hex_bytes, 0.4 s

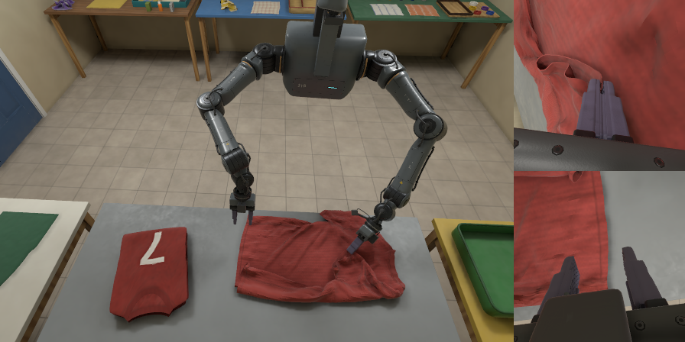R -61 1005 588, -2 95 -30, -100 0 6, 51. L 389 1122 514, -58 67 -47, 52 74 43, 3. Base. Camera 1937, 0 76 65, 100 0 0

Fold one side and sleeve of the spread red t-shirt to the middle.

9E276398F80D9B58057A2800800800800800800FFF800800800
